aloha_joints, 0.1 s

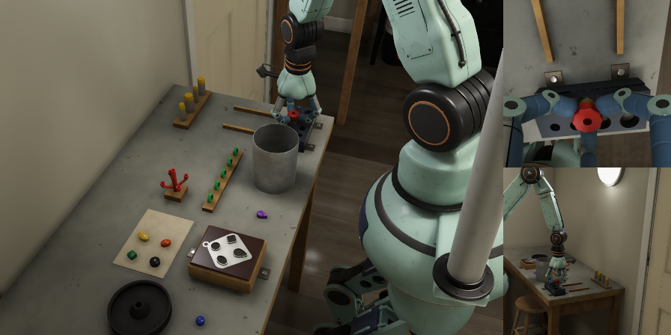R joints 34 24 130 11 19 82, 289 -212 45, 1 -1 -100, -59 -81 1, 23, tips 0 -20 131, 18 8 132, -16 11 131. Torso joints 280. Base. Camera 91 719 783, 22 -68 -69, -95 -32 1
[0.592, 0.425, 2.265, 0.198, 0.336, 1.427, 0.16, 0.000, -0.020, 0.131, 0.018, 0.008, 0.132, -0.016, 0.011, 0.131, 0.280, 0.000, 0.000, 0.000]

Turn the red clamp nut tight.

[0.592, 0.423, 2.264, 0.191, 0.341, 1.557, 0.06, 0.000, -0.009, 0.125, 0.000, -0.001, 0.118, -0.001, -0.001, 0.118, 0.280, 0.000, 0.000, 0.000]
